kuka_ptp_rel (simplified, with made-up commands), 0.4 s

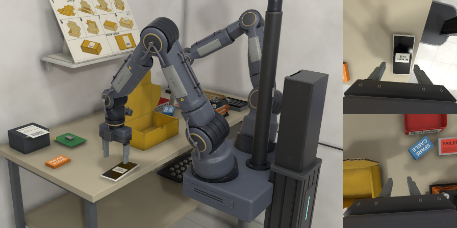R joints 12 29 19 100 -43 46 30, 522 -221 973, 26 0 -97, 1 -100 0, 40. L joints -1 19 -15 117 -22 41 -80, 381 297 924, 0 0 -100, -99 -11 0, 78. Torso joints 531. Base. Camera -617 1252 1604, 58 -74 -35, -78 -62 2

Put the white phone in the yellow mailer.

L: PTP_REL {A1 -1.69, A2 -0.57, A3 0.21, A4 0.93, A5 -0.56, A6 0.32, A7 2.61}
L: GRIP(100.3)
